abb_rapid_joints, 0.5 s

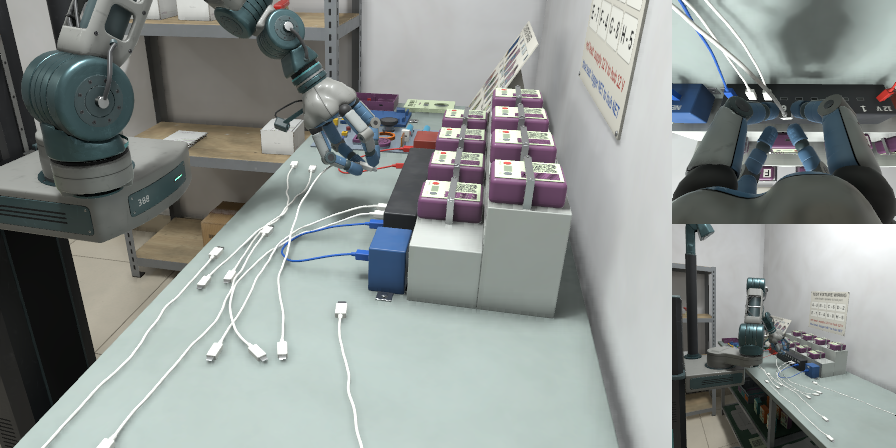R joints 47 -112 25 113 33 21 0, 506 189 917, 57 2 -82, 55 73 40, 22, tips 0 -22 158, 25 0 158, 0 20 157, -26 0 157. Torso joints 576. Base. Camera 743 -795 1276, -26 86 -44, 96 28 -1
MoveAbsJ [46.5,-112.2,24.7,113.2,33.4,21.3,0.0], vmax, fine, tool0;
g_MoveTo 22.4;
Set_thumb [0.0,-21.9,158.1];
Set_index [25.0,0.0,158.0];
Set_middle [0.0,19.5,157.4];
Set_ring [-26.0,0.0,157.5];
Set_torso [575.7];
Set_base [0.0,0.0,0.0];

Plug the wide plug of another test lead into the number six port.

g_MoveTo 13.1;
Set_thumb [0.0,-21.5,157.9];
Set_index [24.2,0.0,157.7];
Set_middle [0.0,10.2,157.5];
Set_ring [-16.6,0.0,157.5];
Set_base [-0.1,0.0,0.0];
